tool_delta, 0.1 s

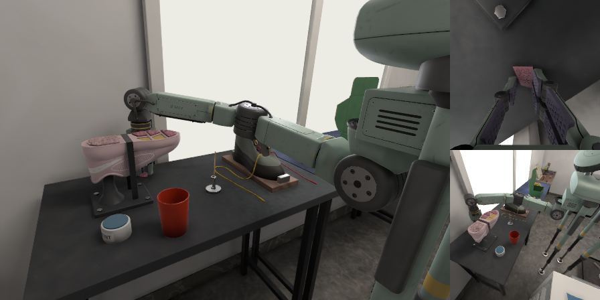R -271 361 772, 0 100 0, -98 0 19, 23. Base. Camera 383, 1 34 94, 100 -3 0

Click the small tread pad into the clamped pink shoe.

R500500490499500505491 B500500500
